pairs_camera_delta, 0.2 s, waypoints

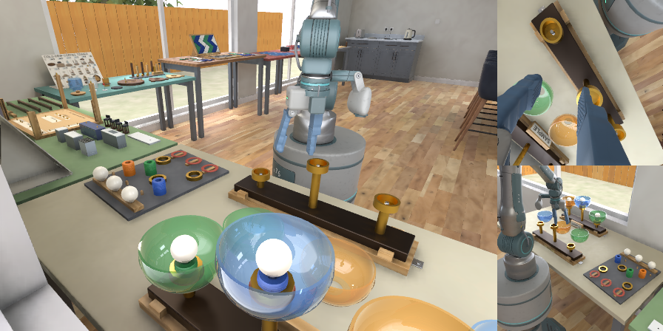R 145 -41 723, -1 90 43, 100 -1 6, 62. Base. Camera 484, 1 -90 -44

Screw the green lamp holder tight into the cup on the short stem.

position x=-51 y=-2 z=+17 rotation rx=+0.3 ry=-4.1 rz=-1.5
